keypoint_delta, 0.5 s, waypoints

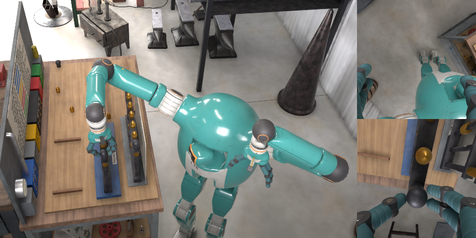R -230 1298 1000, 4 100 1, 91 -4 41, 29, tips 0 -23 144, 12 23 146, -12 23 147. L 322 1170 830, 0 100 0, -89 0 45, 126, tips 0 75 145, 12 -74 147, -12 -74 147. Base. Camera 2446, 4 73 68, 100 -6 0

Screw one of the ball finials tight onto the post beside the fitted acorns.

R506500494530500476455499542t500501501i500500500m500499500 L500500500 B500500500
